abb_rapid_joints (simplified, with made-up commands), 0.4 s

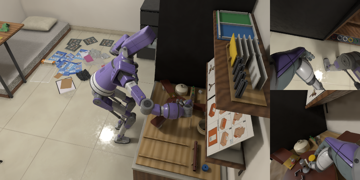R joints 97 62 -65 65 136 -75 -22, 539 -296 883, -38 65 -66, 87 49 -1, 9, tips 21 30 124, 16 64 125, 7 45 63, -11 43 56. L joints -10 46 0 95 67 -56 18, 122 312 520, -59 -53 -61, -65 -13 75, 96, tips 15 12 123, 21 -106 124, 4 -106 125, -13 -107 122. Torso joints 327. Base. Camera 157 -1440 2181, 0 71 -71, 100 -1 -1
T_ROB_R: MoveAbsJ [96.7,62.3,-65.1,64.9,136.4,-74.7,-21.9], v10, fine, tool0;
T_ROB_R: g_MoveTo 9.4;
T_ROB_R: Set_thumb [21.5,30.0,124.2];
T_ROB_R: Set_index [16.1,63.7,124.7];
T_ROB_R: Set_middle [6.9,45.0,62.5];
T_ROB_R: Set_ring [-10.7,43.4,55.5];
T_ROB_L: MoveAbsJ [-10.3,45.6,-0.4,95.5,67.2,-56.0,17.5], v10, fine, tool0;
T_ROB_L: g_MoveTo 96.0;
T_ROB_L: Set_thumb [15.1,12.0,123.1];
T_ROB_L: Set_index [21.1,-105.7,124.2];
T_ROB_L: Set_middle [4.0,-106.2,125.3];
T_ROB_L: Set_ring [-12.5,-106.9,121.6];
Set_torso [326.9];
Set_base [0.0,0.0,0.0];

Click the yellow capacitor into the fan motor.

T_ROB_R: MoveAbsJ [96.6,62.2,-65.2,65.1,136.4,-74.7,-21.9], v10, fine, tool0;
T_ROB_R: g_MoveTo 14.5;
T_ROB_R: Set_thumb [21.5,26.0,124.4];
T_ROB_R: Set_index [15.9,66.8,124.9];
T_ROB_R: Set_ring [-10.8,43.5,55.5];
